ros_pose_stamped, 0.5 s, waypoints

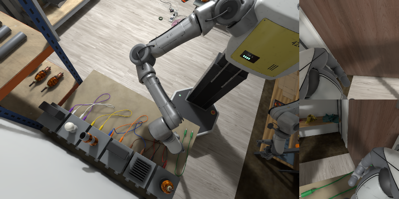R 532 -116 918, -48 15 -87, 57 80 -18, 13, tips 16 30 122, 18 72 123, 7 47 80, -11 43 71. L 328 330 848, 12 -17 -98, -82 -58 0, 13, tips 16 -30 122, 18 -71 124, 7 -47 80, -11 -43 71. Base. Camera 739 -255 1720, -38 -13 -92, -48 87 8
right_pose: {position: {x: 0.5322, y: -0.1165, z: 0.9175}, orientation: {x: -0.315, y: -0.913, z: 0.008, w: 0.259}}
right_gripper: {position: 0.0127}
right_thumb: {thumb_x: 0.0164, thumb_y: 0.0303, thumb_z: 0.1219}
right_index: {index_x: 0.0177, index_y: 0.0716, index_z: 0.1235}
right_middle: {middle_x: 0.0069, middle_y: 0.0466, middle_z: 0.0800}
right_ring: {ring_x: -0.0111, ring_y: 0.0432, ring_z: 0.0711}
left_pose: {position: {x: 0.3278, y: 0.3302, z: 0.8481}, orientation: {x: 0.883, y: -0.458, z: 0.092, w: 0.050}}
left_gripper: {position: 0.0130}
left_thumb: {thumb_x: 0.0163, thumb_y: -0.0299, thumb_z: 0.1221}
left_index: {index_x: 0.0177, index_y: -0.0715, index_z: 0.1237}
left_middle: {middle_x: 0.0070, middle_y: -0.0466, middle_z: 0.0800}
left_ring: {ring_x: -0.0109, ring_y: -0.0433, ring_z: 0.0713}
base: {forward: 0.0000, left: 0.0000, turn_left: 0.000}

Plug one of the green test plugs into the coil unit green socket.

right_pose: {position: {x: 0.5078, y: -0.0973, z: 0.8853}, orientation: {x: -0.038, y: -0.949, z: 0.011, w: 0.313}}
right_thumb: {thumb_x: 0.0165, thumb_y: 0.0299, thumb_z: 0.1219}
right_index: {index_x: 0.0178, index_y: 0.0718, index_z: 0.1233}
right_middle: {middle_x: 0.0068, middle_y: 0.0470, middle_z: 0.0795}
right_ring: {ring_x: -0.0111, ring_y: 0.0438, ring_z: 0.0706}
left_pose: {position: {x: 0.3279, y: 0.3302, z: 0.8481}, orientation: {x: 0.883, y: -0.458, z: 0.092, w: 0.050}}
left_gripper: {position: 0.0134}
left_thumb: {thumb_x: 0.0165, thumb_y: -0.0299, thumb_z: 0.1221}
left_index: {index_x: 0.0172, index_y: -0.0719, index_z: 0.1236}
left_middle: {middle_x: 0.0070, middle_y: -0.0468, middle_z: 0.0799}
left_ring: {ring_x: -0.0109, ring_y: -0.0432, ring_z: 0.0712}
base: {forward: 0.0002, left: 0.0000, turn_left: 0.000}
